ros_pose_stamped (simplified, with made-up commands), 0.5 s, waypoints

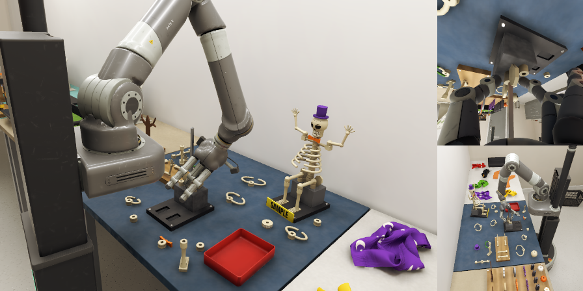R 350 102 113, -29 44 -85, -86 -51 2, 36, tips 0 -31 176, 30 117 163, 0 28 178, -30 116 164. Base. Camera -166 -755 636, 54 76 -37, 82 -57 5
pose: {position: {x: 0.3496, y: 0.1025, z: 0.1135}, orientation: {x: -0.833, y: 0.480, z: 0.244, w: 0.125}}
gripper: {position: 0.0358}
thumb: {thumb_x: 0.0000, thumb_y: -0.0307, thumb_z: 0.1758}
index: {index_x: 0.0303, index_y: 0.1170, index_z: 0.1634}
middle: {middle_x: 0.0000, middle_y: 0.0284, middle_z: 0.1780}
ring: {ring_x: -0.0303, ring_y: 0.1164, ring_z: 0.1641}
base: {forward: 0.0000, left: 0.0000, turn_left: 0.000}

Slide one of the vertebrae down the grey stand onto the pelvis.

pose: {position: {x: 0.3522, y: 0.0974, z: 0.1349}, orientation: {x: -0.832, y: 0.481, z: 0.245, w: 0.124}}
gripper: {position: 0.0359}
thumb: {thumb_x: 0.0000, thumb_y: -0.0305, thumb_z: 0.1757}
index: {index_x: 0.0303, index_y: 0.1243, index_z: 0.1570}
middle: {middle_x: 0.0000, middle_y: 0.0287, middle_z: 0.1780}
ring: {ring_x: -0.0303, ring_y: 0.1259, ring_z: 0.1564}
